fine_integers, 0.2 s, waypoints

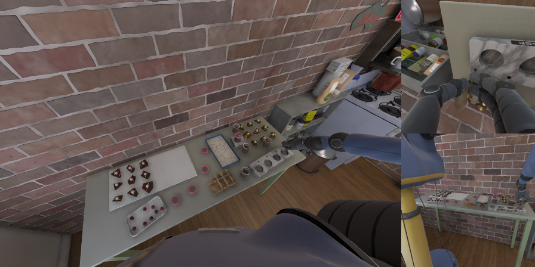R 595 -744 89, 59 -16 -79, -20 92 -34, 0, tips 0 -11 177, 15 11 178, -15 13 178. Base. Camera 129 -27 883, 64 -12 -76, -19 -98 -1
59508,-74364,8852,-4036,24875,-3548,0,0,-1091,17664,1517,1052,17786,-1517,1266,17796,0,0,0

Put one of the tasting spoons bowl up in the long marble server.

59473,-74351,8560,-3875,24920,-3587,0,0,-975,17587,1517,1066,17786,-1517,1125,17737,-6,1,-4
